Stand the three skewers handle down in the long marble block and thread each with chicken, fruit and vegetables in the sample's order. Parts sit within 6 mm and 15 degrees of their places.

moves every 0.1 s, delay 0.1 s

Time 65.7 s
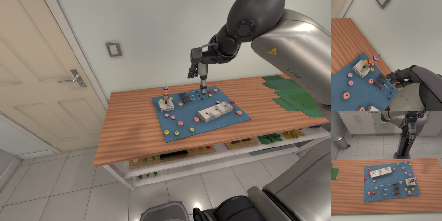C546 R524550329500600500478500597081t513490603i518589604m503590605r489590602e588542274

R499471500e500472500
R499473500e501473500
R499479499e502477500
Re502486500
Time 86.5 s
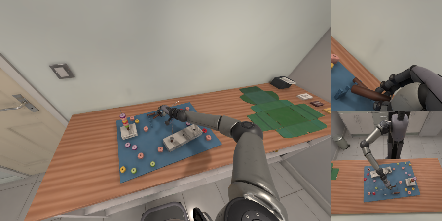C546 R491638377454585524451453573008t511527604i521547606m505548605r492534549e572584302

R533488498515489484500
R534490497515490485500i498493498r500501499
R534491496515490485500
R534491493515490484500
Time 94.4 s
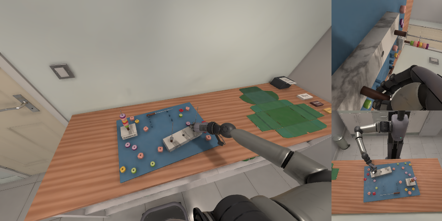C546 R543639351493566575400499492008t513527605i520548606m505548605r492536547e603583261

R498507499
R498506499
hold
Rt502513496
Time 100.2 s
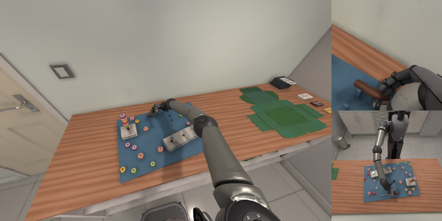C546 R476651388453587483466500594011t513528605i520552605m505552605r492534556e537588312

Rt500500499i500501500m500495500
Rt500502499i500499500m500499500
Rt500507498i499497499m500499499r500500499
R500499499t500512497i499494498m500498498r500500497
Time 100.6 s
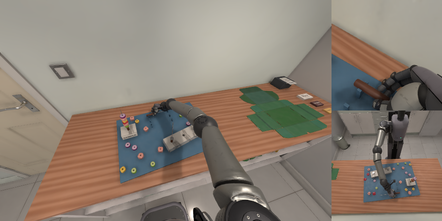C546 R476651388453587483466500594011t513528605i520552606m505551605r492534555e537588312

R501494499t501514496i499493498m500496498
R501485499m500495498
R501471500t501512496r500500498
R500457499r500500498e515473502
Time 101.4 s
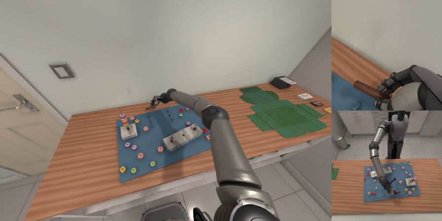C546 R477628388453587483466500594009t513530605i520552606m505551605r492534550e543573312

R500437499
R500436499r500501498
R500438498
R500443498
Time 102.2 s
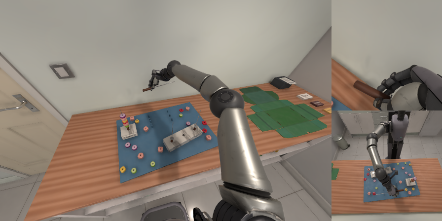C546 R477592389453587483466500594009t513530604i520552606m505551605r492536547e543555309

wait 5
R499499498
hold
R499499498
hold
hold
B499497502
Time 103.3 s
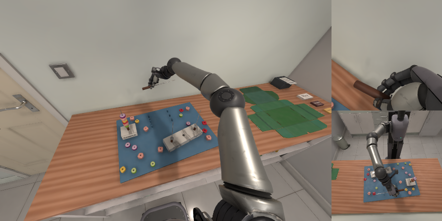C546 R477592389453587483465500594009t513530604i520552606m505551605r492536547e543555309

B496490509
B492479520
B487468530
B484458539
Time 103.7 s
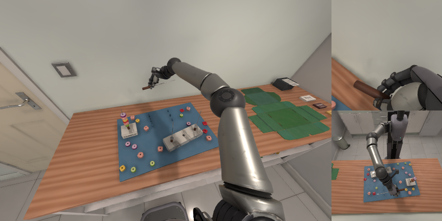C546 R478592388453587483465500594009t513530604i520552606m505551605r492536547e545555309

B481449546
B479443552
B478439555
B478438557
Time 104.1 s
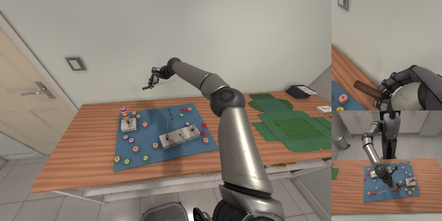C546 R477592389453587483466500594009t513530604i520552606m505551605r492536547e543555309

B478438557
B479441555
B480445550
B482452544
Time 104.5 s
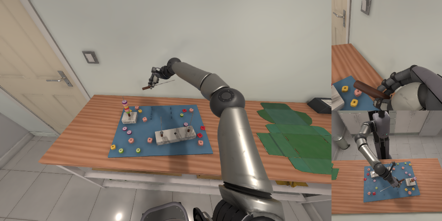C546 R477592389453587483465500594009t513530604i520552606m505551605r492536547e544555310

B485461537
B489471528
B493482517
B497492507
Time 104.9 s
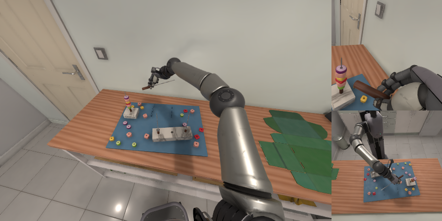C546 R477592388453587483465500594009t513530604i520552606m505551605r492536547e542555309

hold
hold
hold
hold
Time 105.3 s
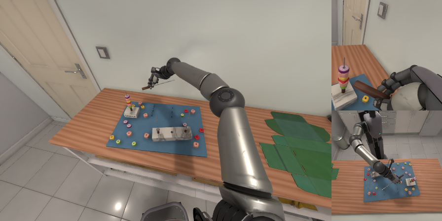C546 R477592388453587483465500594009t513530604i520552606m505551605r492536547e543555309

hold
hold
hold
R504502491
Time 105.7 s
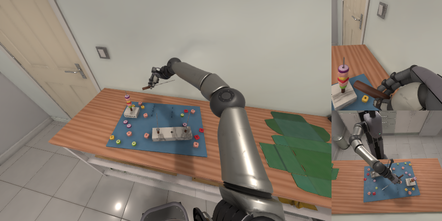C546 R477592389453587483466500594009t513530604i520552606m505551605r492536547e543555309

R510506484502499499500
R513508479506495497500
R513508478511491494500
R511509479514488492500
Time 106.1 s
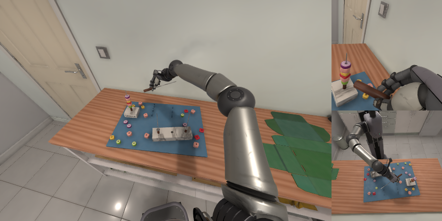C546 R481594384455588485463497593009t513530604i520552606m505551605r492536547e551552306

R510510480516487491500
R509511480516486490500t502510497i499492497
R510511480517486490500
R510513480517486490500
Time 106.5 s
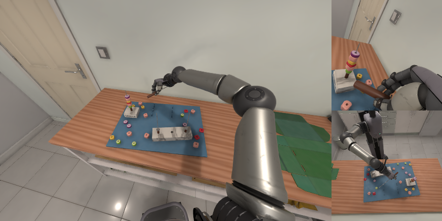C546 R485599377468595497446484583009t513530605i520551605m505551605r492536547e559549303

R510513481517487490500
R509514481516487490500
R509515481516486490500
R509515481516486491500
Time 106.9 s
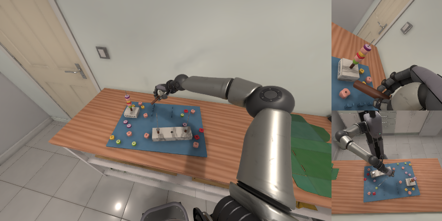C546 R489603373477597510434477571009t513529605i521551605m505551605r492536547e565547300

R510515482516486491500
R510515482516487491500e508491490
R508516481517487490500e498481490
R506517480516486490500e473460488
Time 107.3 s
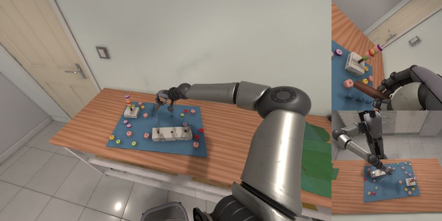C546 R493609367486595528420472553009t513529605i521551605m505551605r492536547e567544296

R508516479516485490500e451449486
R511515480516486490500e448455487
R513514482517487491500e459471490
R514515484517488491500e472484495
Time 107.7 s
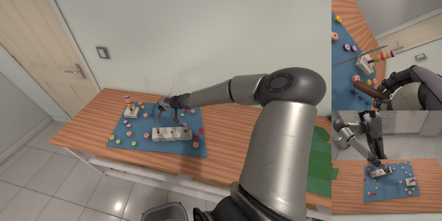C546 R496615361490589544409474532009t513529605i521551605m505551605r492536547e553529292

R513516484517487491500e479492498
R512516484517487490500e483496500
R510516483517487490500
R510515482517487490500
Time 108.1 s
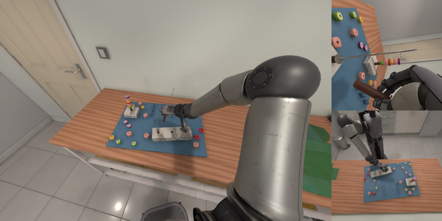C546 R501620356491580560403480513009t513529605i521551605m505551605r492536547e546527292

R511515482517487490500
R511516482517487490500
R511516482516487490500
R510516482516487491500
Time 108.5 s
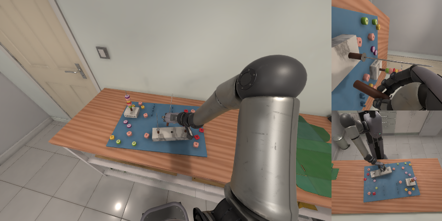C546 R504625351490569571401489497009t513529605i521551605m505551605r492536547e543528294

R510514484514488492500
R509513485511491494500
R508511486506495496500
R505508490503498498500
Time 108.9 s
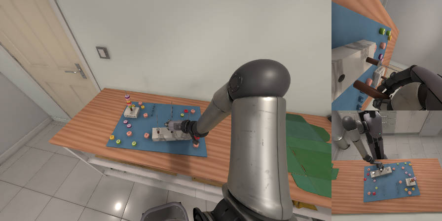C546 R508630346486558580401499483009t513529605i521551605m505551605r492536547e542531296

R502504495501499499500
hold
hold
hold
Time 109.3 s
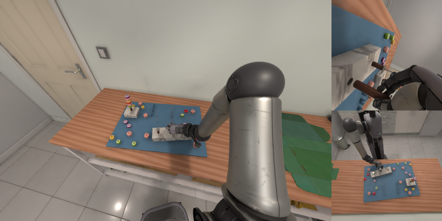C546 R509631344485558580402500482009t513529605i521551605m505551605r492536547e542532297

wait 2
R499501500501500500500
R499503500
R499505500
R499506500
R499505500
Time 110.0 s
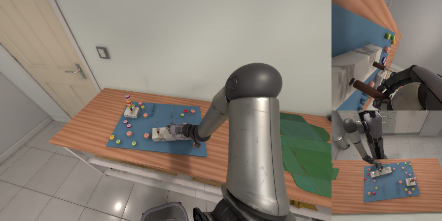C546 R509632345485557581402500482009t513529605i521551605m505551605r492536547e542533298

R499505499
R499504499
R499505499
R499507499
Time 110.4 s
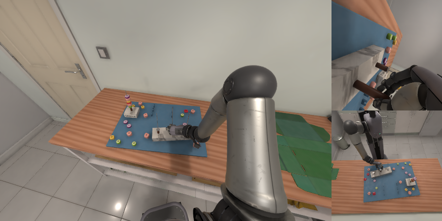C546 R509634345485557581402500482009t513529605i520551605m505551605r492536547e542535299

R499499499t503511497i498494498
hold
Rt505512496
hold
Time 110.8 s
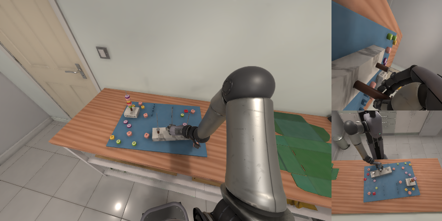C546 R509634345485557581402500482009t513529605i520551605m505551605r492536547e542535299

hold
hold
R499494499501500500500
R499490499
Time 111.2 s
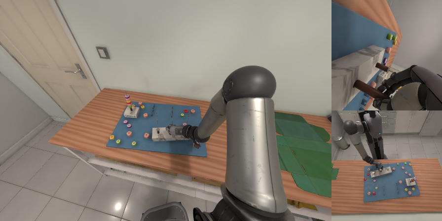C546 R509634345485557581402500482009t513529605i520551605m505551605r492536547e542534299

R499490499
Rt501511497i499492498
hold
R499499499
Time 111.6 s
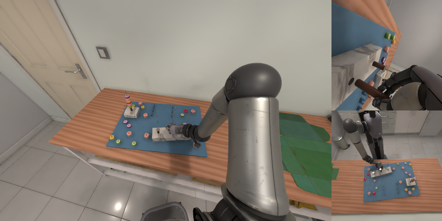C546 R509631345485556581402500482009t514529605i520551606m505550605r492536547e542532298

hold
hold
R499500499
R501502499500500499500
R501504499500500498500
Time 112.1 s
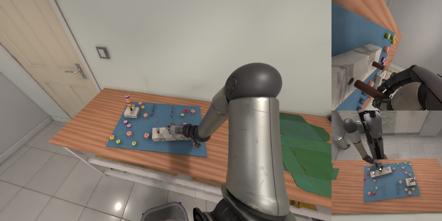C546 R509632345486556581402501482009t514529605i520551606m505550605r492536547e542533298

R501505499
R500505499
R499505499
R499505499
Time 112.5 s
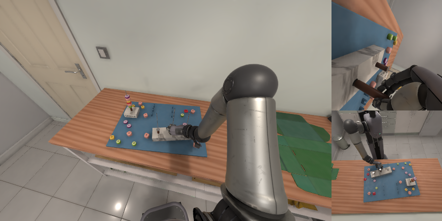C546 R509633344486557581402502482009t514529605i520551606m505550605r492536547e541534299

R499505499
R499506500t500511496i499493497
R499506500
R499507500
